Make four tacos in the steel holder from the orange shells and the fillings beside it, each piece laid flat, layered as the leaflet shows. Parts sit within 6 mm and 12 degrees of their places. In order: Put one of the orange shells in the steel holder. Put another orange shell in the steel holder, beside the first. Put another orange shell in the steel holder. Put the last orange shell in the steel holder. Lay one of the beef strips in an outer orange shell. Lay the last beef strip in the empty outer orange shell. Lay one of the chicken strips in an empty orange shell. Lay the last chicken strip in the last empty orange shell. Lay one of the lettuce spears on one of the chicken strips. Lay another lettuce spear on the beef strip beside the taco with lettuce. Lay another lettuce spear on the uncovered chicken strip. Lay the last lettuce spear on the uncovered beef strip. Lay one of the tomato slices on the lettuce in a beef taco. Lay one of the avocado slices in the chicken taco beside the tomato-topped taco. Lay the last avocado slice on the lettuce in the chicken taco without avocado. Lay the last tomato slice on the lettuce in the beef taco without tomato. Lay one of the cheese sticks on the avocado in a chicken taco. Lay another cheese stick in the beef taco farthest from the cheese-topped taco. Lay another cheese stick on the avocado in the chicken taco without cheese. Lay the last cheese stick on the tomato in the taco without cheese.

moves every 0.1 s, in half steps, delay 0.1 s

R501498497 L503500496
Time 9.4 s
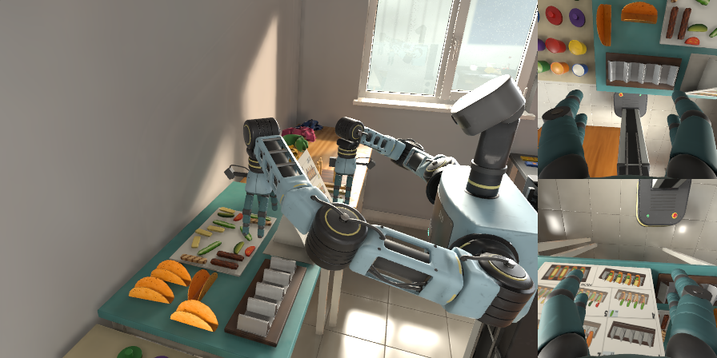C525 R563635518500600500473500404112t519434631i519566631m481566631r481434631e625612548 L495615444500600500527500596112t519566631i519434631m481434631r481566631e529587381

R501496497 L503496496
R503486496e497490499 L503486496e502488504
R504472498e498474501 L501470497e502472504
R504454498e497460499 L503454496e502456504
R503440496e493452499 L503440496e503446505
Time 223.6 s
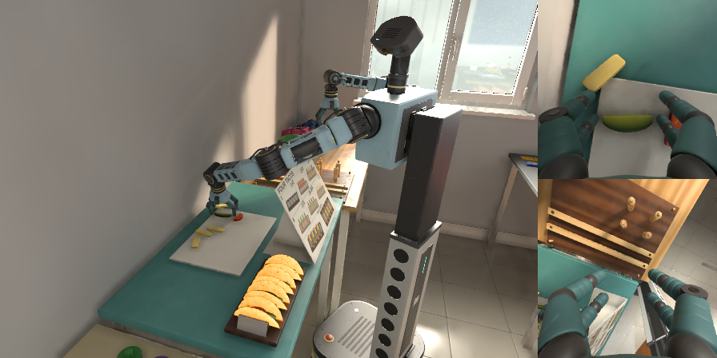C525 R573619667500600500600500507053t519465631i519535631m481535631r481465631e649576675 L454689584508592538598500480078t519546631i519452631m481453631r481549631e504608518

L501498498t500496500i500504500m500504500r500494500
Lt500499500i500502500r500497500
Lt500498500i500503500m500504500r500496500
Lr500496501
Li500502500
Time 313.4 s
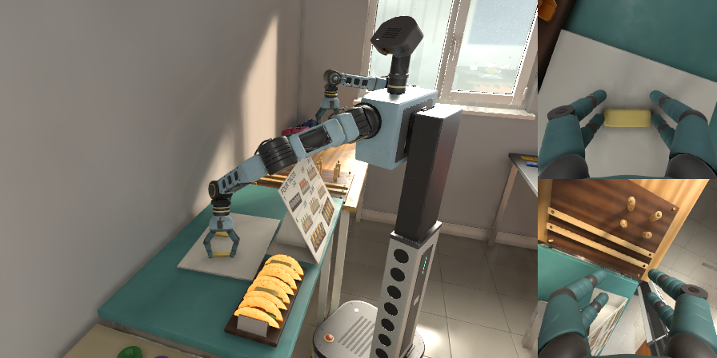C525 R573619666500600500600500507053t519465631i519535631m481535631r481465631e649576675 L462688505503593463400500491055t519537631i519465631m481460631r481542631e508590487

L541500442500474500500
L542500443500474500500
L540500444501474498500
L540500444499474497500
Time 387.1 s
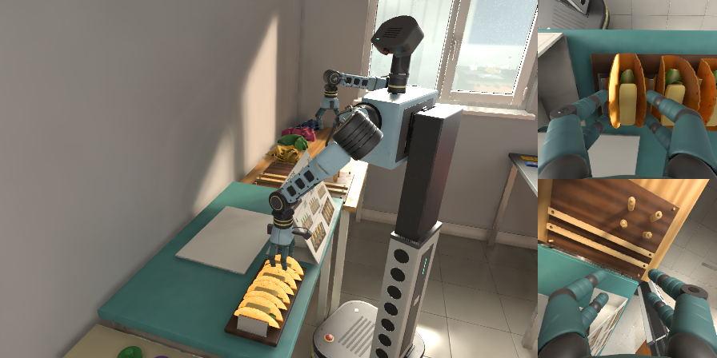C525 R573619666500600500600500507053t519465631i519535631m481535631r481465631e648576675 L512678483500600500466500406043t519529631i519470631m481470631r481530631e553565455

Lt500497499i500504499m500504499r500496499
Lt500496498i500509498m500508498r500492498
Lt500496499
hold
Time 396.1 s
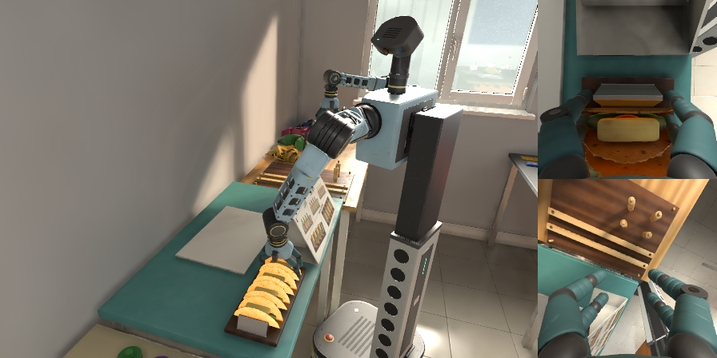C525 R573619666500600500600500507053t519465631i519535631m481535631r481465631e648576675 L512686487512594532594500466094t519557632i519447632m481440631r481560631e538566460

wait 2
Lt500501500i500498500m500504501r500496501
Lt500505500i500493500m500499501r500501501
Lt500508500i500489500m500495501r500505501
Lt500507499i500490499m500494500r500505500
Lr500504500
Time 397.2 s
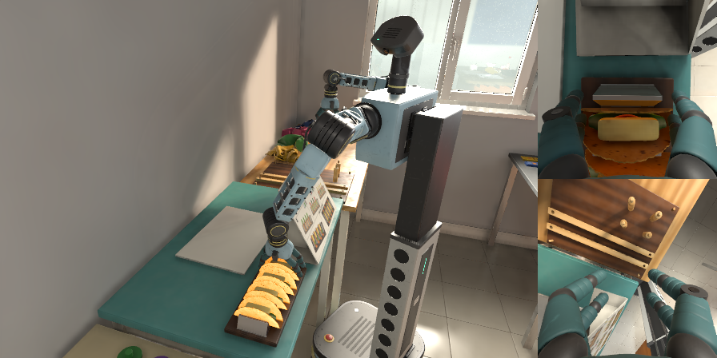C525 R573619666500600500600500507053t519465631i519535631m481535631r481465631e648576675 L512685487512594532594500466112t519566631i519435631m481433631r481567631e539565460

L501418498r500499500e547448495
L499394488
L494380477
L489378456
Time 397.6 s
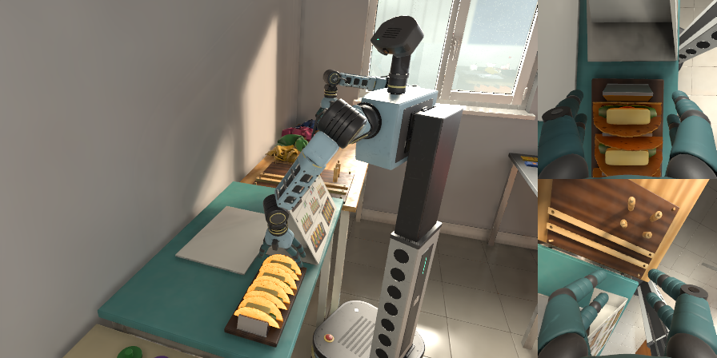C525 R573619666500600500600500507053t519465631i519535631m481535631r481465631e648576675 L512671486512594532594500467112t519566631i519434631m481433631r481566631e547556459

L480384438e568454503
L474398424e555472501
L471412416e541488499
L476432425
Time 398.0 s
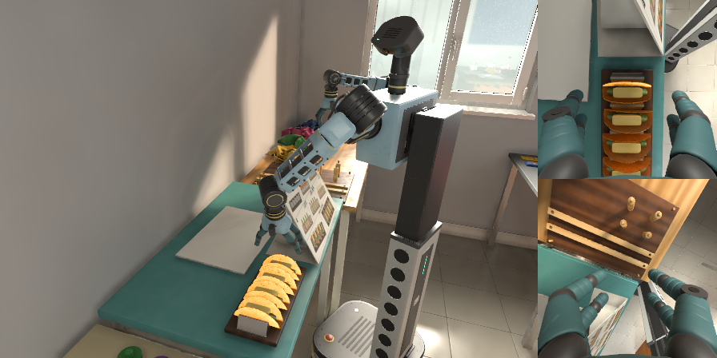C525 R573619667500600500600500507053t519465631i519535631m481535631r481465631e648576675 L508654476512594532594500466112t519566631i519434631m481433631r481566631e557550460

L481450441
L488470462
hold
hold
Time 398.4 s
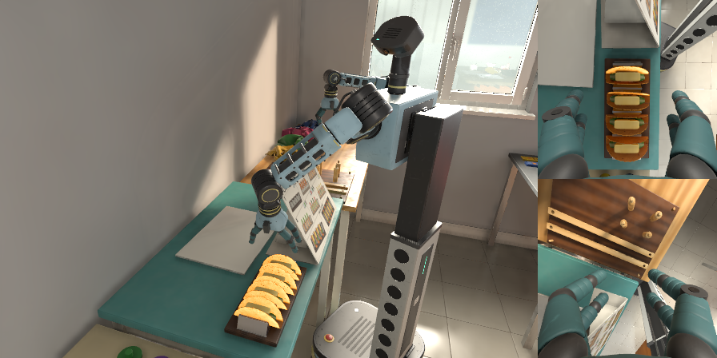C525 R573619666500600500600500507053t519465631i519535631m481535631r481465631e648576675 L505648468512594532594500466112t519566631i519434631m481433631r481566631e558549460

hold
hold
hold
hold
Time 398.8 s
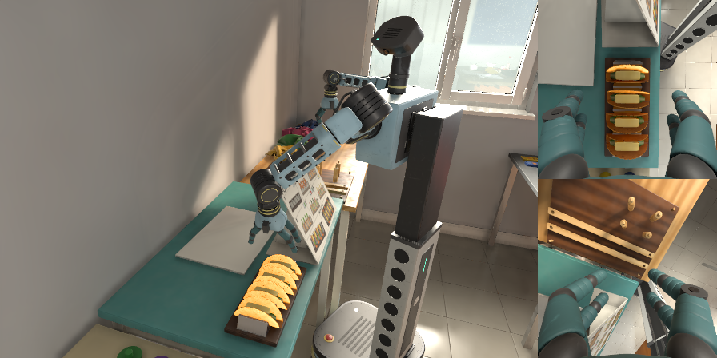C525 R573619666500600500600500507053t519465631i519535631m481535631r481465631e648576675 L505648468512594532594500466112t519566631i519434631m481433631r481566631e558549460

hold
hold
hold
hold
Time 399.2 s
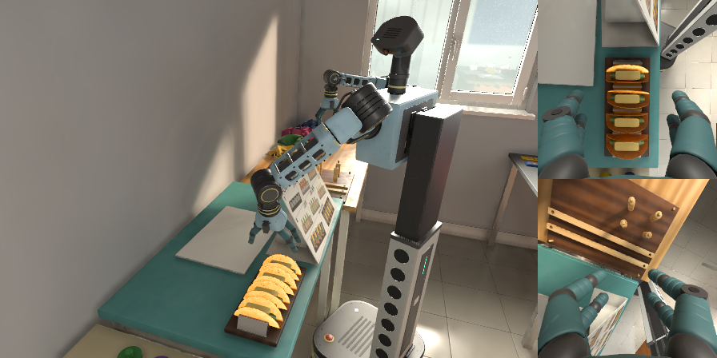C525 R573619666500600500600500507053t519465631i519535631m481535631r481465631e648576675 L505648468512594532594500466112t519566631i519434631m481433631r481566631e558549460

done
